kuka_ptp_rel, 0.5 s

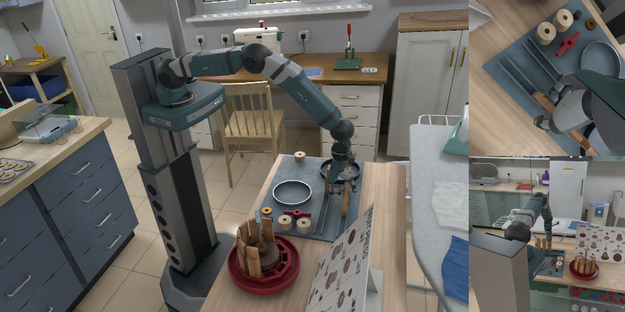R joints -12 74 63 43 170, 692 128 895, 56 22 -79, -74 -29 -61, 14, tips 15 37 125, 22 64 93, 5 68 99. Torso joints 821. Base. Camera 1039 -834 1699, -57 63 -53, 79 59 -14

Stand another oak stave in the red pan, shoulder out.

PTP_REL {A1 0.00, A2 0.04, A3 -0.08, A4 0.04, A5 0.00}
GRIP(0.1)
SET_thumb({thumb_x 4.7, thumb_y 22.0, thumb_z -8.2})
